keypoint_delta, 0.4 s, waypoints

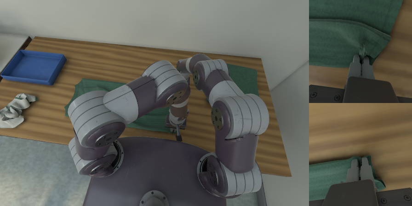R 143 773 490, 0 100 0, 99 0 -13, 7. L 101 773 255, 1 100 0, 99 -1 -13, 6. Base. Head 8 62. Camera 791, 0 88 47, 100 0 0

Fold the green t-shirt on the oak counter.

R490472496507499509495499510 L492471501494500501505500500 B500500500
